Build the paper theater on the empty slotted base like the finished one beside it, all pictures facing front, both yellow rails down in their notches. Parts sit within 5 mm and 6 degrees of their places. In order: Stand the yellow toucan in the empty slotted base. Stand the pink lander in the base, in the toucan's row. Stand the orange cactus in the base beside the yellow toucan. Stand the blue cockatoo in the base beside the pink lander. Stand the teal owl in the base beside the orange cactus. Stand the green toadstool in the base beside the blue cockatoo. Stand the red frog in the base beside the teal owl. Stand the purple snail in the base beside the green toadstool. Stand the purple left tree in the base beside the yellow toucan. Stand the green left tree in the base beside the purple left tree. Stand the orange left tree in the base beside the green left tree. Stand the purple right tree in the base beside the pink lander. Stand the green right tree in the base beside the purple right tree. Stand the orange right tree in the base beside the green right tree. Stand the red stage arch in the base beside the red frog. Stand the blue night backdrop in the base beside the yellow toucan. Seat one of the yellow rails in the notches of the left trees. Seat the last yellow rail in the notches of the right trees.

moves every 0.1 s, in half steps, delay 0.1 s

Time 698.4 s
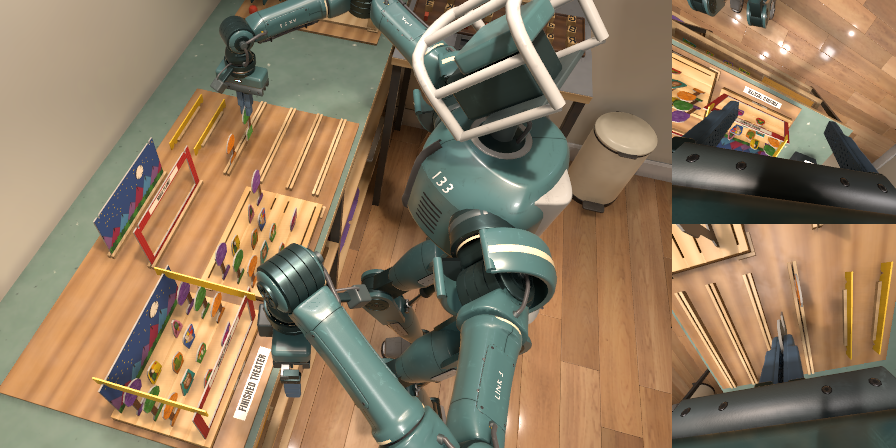C555 R452722490499600500403499526002e520661522 L492685324500600500500500400110e542660276

R533450413e493466483
R531450414e488470479
R531452414e486470476
R533458413497500499500e484470472
R532478415
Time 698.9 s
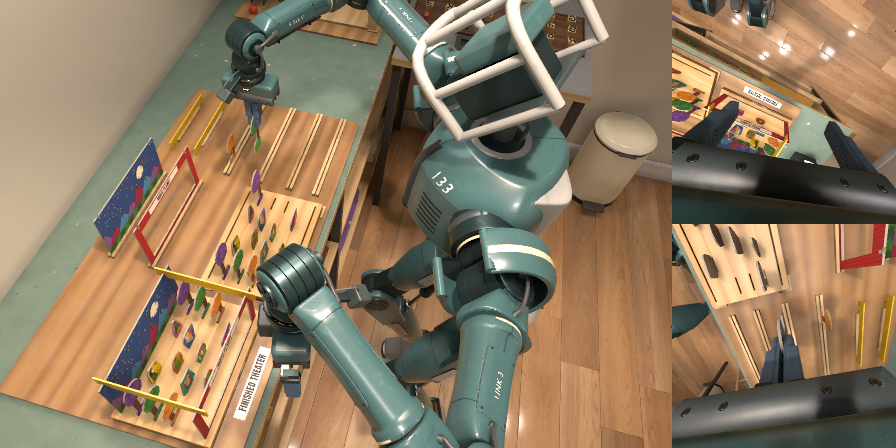C555 R461709466499600500403499526002e518652517 L492685324500600500500500400110e542660276

R528502423
R521536442
R516564460
R511586471
R509592474e475530485
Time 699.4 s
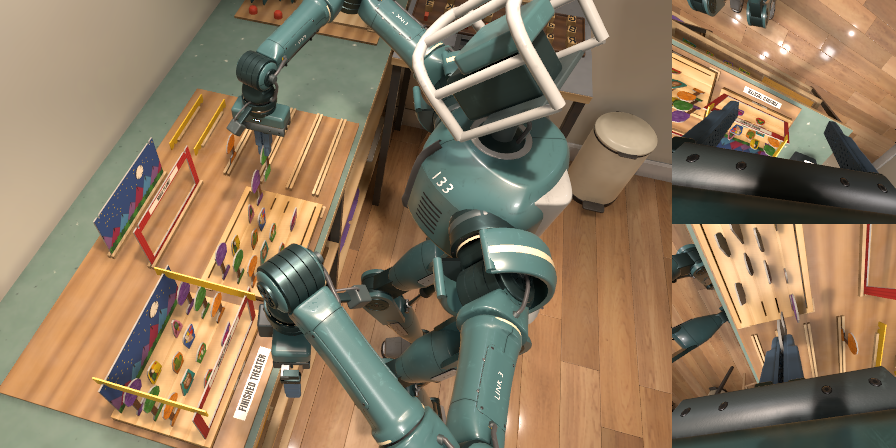C555 R467717450499600499403500526002e512651511 L492685324500600500500500400110e542660276

R507580481e481522486
R504560492
R502534499
R500514500
hold
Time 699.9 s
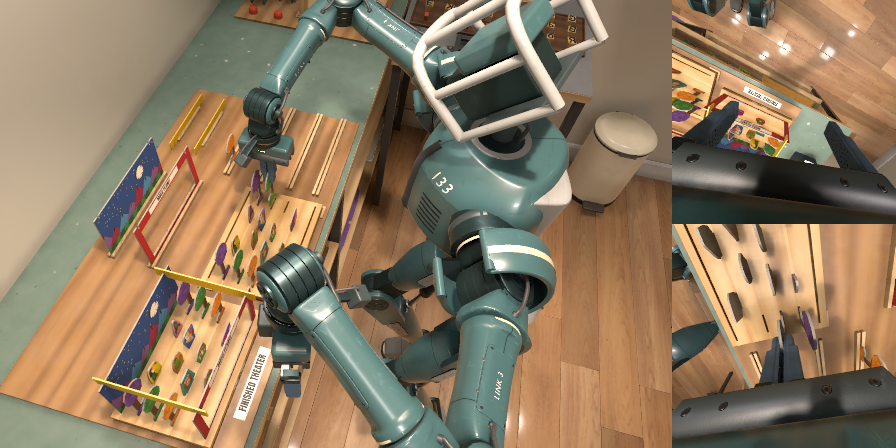C555 R468733447499600499403500526002e508657508 L492685324500600500500500400110e542660276

hold
R500500500
R501504502
R503508501
R504510499
R504510499
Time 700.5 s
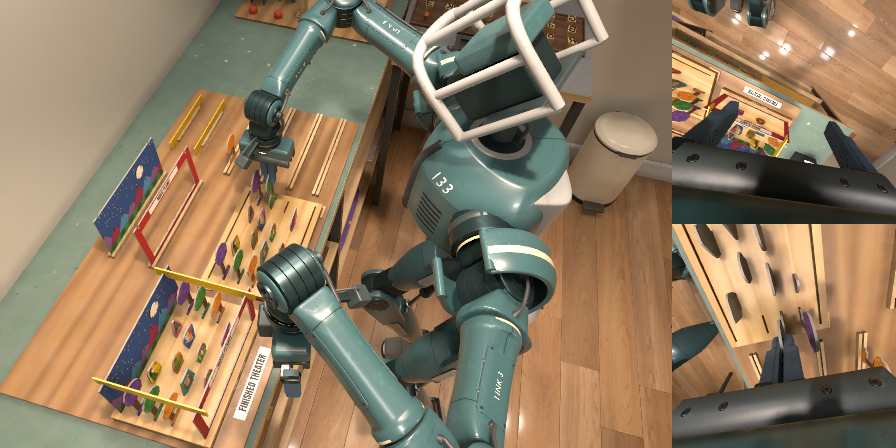C555 R469734447499600499403499526002e508658508 L492685324500600500500500400110e542660276

R503510501
R500512500
R498512501
R500512500
R500510500
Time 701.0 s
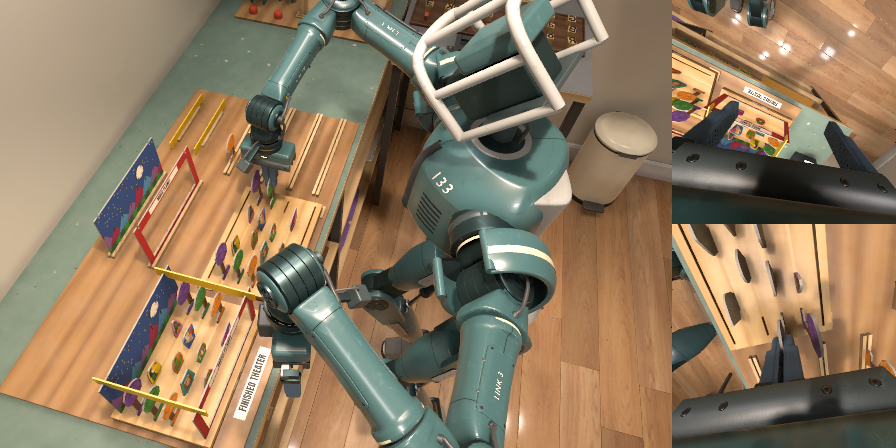C555 R469737447499600499403500526002e507659508 L492685324500600500500500400110e542660276

R500508500
R500504500
hold
hold
R500500500500500500517
hold
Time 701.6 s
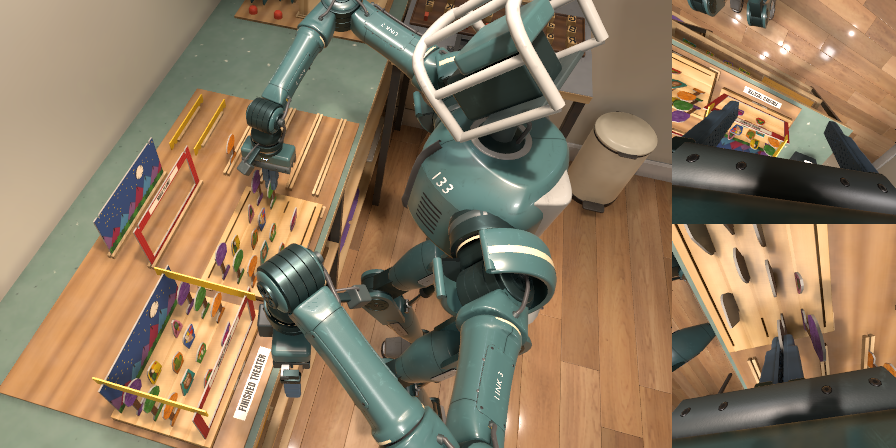C555 R469739447499600499403499526002e507660508 L492685324500600500500500400110e542660276

hold
hold
hold
hold
R500484500
